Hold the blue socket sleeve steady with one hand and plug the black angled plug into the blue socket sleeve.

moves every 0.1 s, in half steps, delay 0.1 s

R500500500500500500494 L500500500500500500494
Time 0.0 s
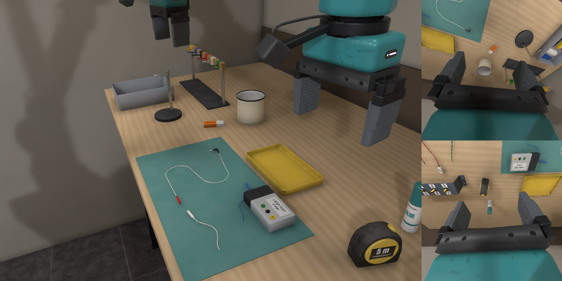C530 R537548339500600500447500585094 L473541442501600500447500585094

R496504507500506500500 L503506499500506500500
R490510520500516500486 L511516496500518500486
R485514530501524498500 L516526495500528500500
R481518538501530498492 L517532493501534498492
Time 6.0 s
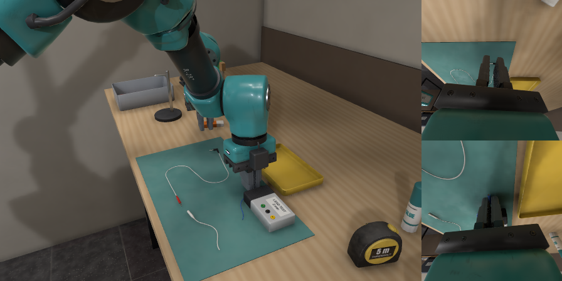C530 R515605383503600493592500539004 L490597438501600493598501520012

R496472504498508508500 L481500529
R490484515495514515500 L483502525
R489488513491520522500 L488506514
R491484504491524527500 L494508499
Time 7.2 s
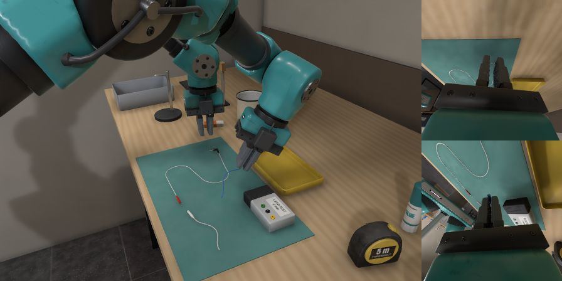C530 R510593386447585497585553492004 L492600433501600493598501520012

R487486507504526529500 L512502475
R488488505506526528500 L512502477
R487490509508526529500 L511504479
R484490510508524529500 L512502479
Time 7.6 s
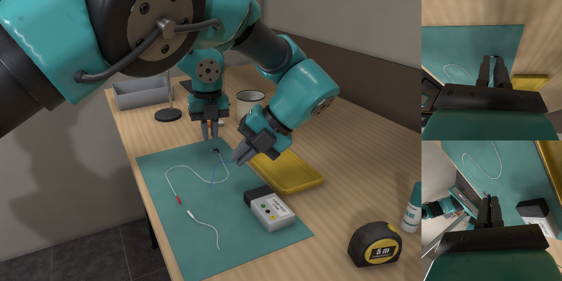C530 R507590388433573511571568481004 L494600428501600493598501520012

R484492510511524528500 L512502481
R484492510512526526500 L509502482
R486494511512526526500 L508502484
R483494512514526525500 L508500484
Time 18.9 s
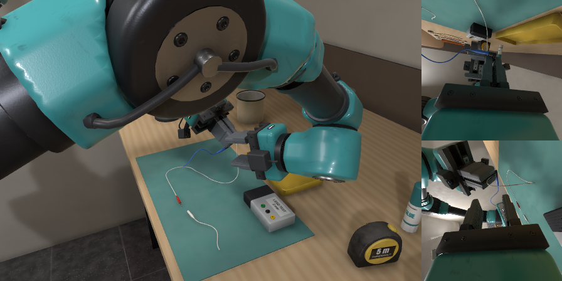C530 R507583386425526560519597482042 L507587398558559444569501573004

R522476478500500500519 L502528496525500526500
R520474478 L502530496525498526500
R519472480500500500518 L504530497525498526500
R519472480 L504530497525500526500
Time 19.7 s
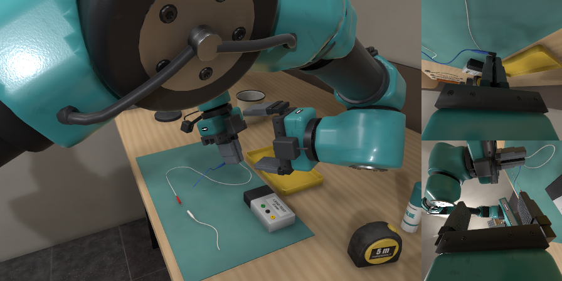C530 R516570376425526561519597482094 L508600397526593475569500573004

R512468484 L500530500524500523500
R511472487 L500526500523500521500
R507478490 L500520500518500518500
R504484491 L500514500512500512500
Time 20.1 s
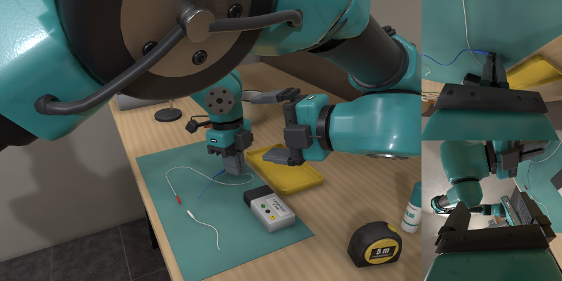C530 R519564373425526561519597482094 L508606397511599489569500573004

R503490495 L500510500506500505500
L500508500
hold
hold
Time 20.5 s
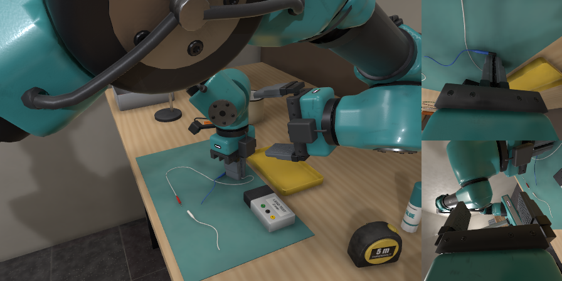C530 R519562372425526561519597482094 L508608397506600495569500573004

hold
L500502500500500500510
L500502500500500500509
hold
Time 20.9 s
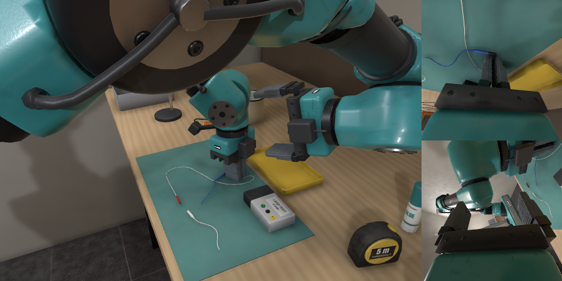C530 R519562372425526561519597482094 L508609397506600495569500573010

hold
L500496500
L500486500
L497460505500500500533
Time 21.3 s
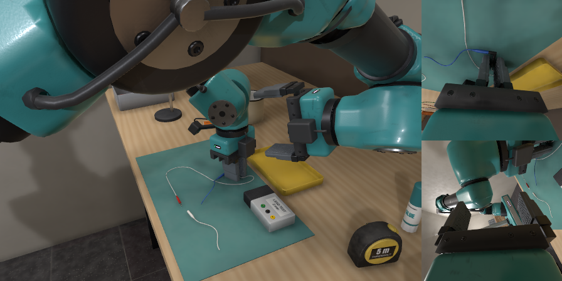C530 R519562372425526561519597482094 L508608397506600495569500573013

L491424513
L481404524500500500540
L471406537499500502540
L462414550499500502540
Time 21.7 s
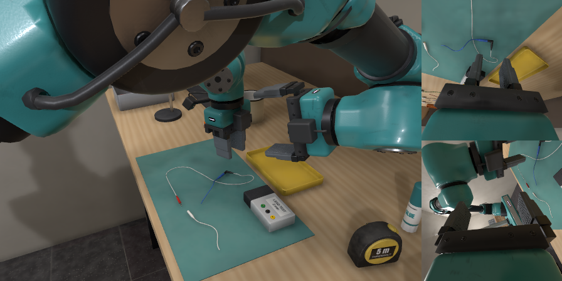C530 R519562372425526561519597482094 L505591401506600495569500573040

L455422558500500500540
L457436555500500500540
L469458540500500500532
L480476526
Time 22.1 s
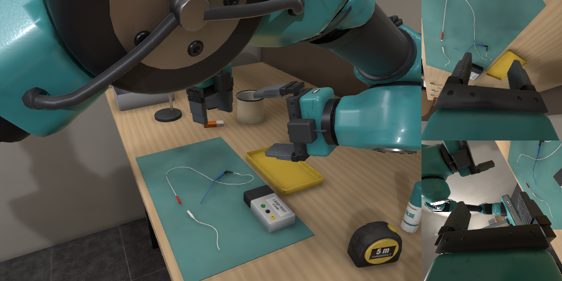C530 R519562372425526561519597482094 L496576412506600495569500573076

L492492512
hold
L500500500
hold
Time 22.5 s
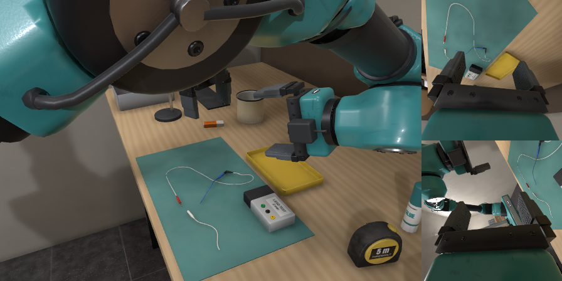C530 R519562372425526561519597482094 L494574415506600495569500573094

hold
hold
hold
hold
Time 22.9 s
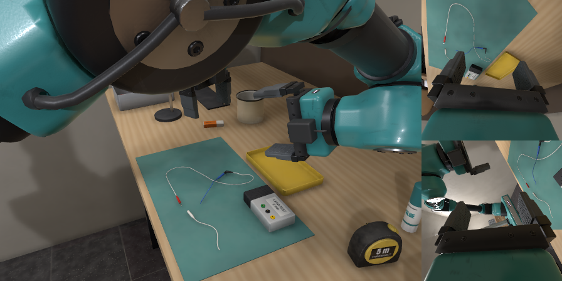C530 R519562372425526561519597482094 L494574415506600495569500573094

hold
hold
hold
hold
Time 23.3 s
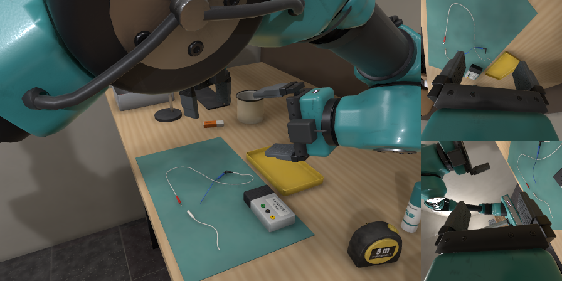C530 R519562372425526561519597482094 L494574415506600495569500573094

done
